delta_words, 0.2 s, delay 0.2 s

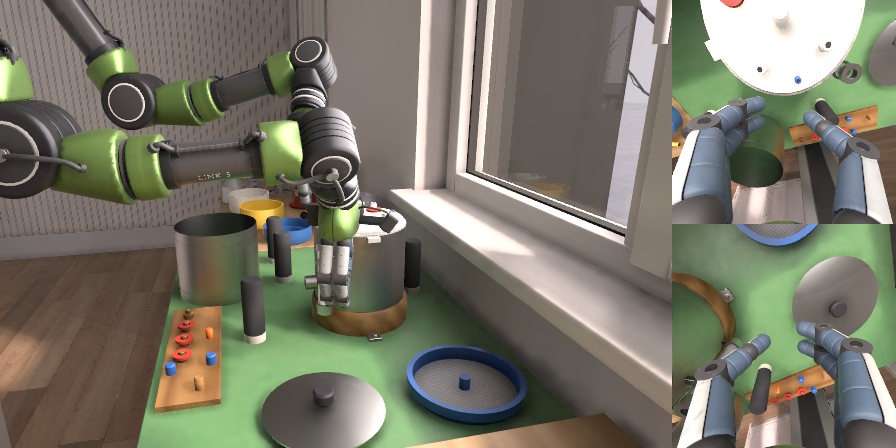R 3 312 673, 0 100 0, -22 0 -98, 29, tips 0 -24 145, 12 22 147, -12 22 146. L -51 212 880, 1 100 2, -20 3 -98, 42, tips 0 30 145, 12 -29 147, -12 -29 147. Base. Camera 452, 0 29 96, 100 1 0

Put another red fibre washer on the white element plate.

R right 0 open 1t500500500i500500500m500499500 L left 110 down 40 near 33 tipnear 1 cw 14 close 1t500500500i500500500m500500500
